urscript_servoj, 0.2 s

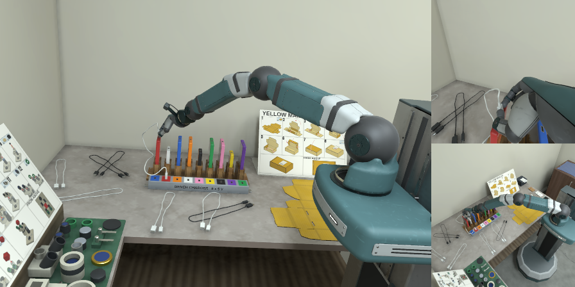R joints 53 74 50 4 50, 587 -641 185, 61 -4 -79, -2 -100 4, 2, tips 19 34 107, 18 57 109, 6 45 63. Torso joints 767. Base. Camera 481 743 707, -9 -93 -37, -99 5 10
servoj([0.9251, 1.2930, 0.8740, 0.0628, 0.8771])
rq_move(249)
set_thumb([0.019, 0.034, 0.107])
set_index([0.018, 0.057, 0.109])
set_middle([0.006, 0.045, 0.063])
set_torso([0.767])
set_base([0.000, 0.000, 0.0000])

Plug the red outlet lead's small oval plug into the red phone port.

servoj([0.9252, 1.2944, 0.8694, 0.0645, 0.8787])
rq_move(255)
set_thumb([0.019, 0.056, 0.092])
set_index([0.023, 0.036, 0.093])
set_base([0.000, 0.000, -0.0001])
